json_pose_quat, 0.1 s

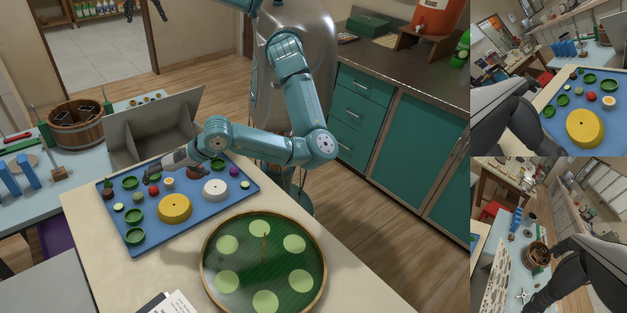R 504 35 479, 0 0 -100, 100 0 0, 96, tips 15 -12 123, 21 106 124, 4 106 125. L 386 506 186, 8 -20 -98, -98 -17 -5, 96, tips 15 36 106, 21 -130 107, 4 -130 108. Base. Camera 240 1146 813, -2 -76 -65, -100 3 0
{"right": {"position": [0.504, 0.035, 0.479], "rotation": [0.000, -0.707, -0.707, 0.000], "gripper": 0.096, "thumb": [0.015, -0.012, 0.123], "index": [0.021, 0.106, 0.124], "middle": [0.004, 0.106, 0.125]}, "left": {"position": [0.386, 0.506, 0.186], "rotation": [0.051, 0.759, -0.642, 0.096], "gripper": 0.096, "thumb": [0.015, 0.036, 0.106], "index": [0.021, -0.130, 0.107], "middle": [0.004, -0.130, 0.108]}, "base": [0.000, 0.000, 0.000]}

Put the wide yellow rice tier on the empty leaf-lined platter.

{"left": {"position": [0.404, 0.491, 0.164], "rotation": [0.073, 0.744, -0.653, 0.121], "middle": [0.004, -0.131, 0.108]}}
